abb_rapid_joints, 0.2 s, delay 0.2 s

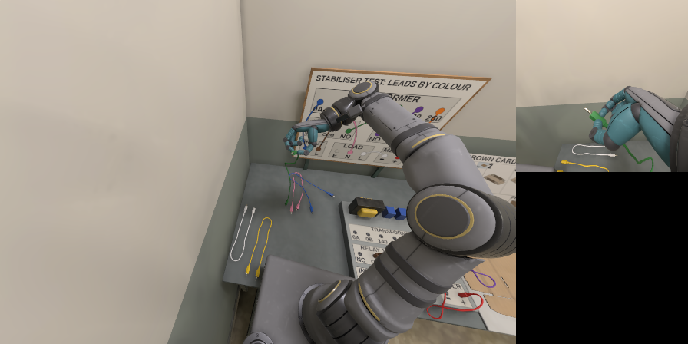R joints 39 26 59 80 35 97 -38, 365 173 438, -72 19 -66, 25 97 1, 2, tips 15 27 91, 15 46 92, 6 38 52. Torso joints 597. Base. Camera 17 179 765, 62 17 -77, 26 -97 0
MoveAbsJ [38.9,26.3,59.2,80.4,34.9,96.8,-37.7], vmax, fine, tool0;
g_MoveTo 2.4;
Set_thumb [15.4,27.4,90.6];
Set_index [15.4,46.5,92.1];
Set_middle [5.7,38.3,52.1];
Set_torso [597.4];
Set_base [0.0,0.0,0.0];

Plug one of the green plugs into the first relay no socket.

MoveAbsJ [38.4,26.8,59.0,79.9,34.6,96.8,-37.4], vmax, fine, tool0;
g_MoveTo 0.0;
Set_thumb [15.7,32.6,88.4];
Set_index [16.4,41.3,89.0];
Set_middle [5.7,37.9,52.5];
Set_base [-95.9,-8.9,0.1];
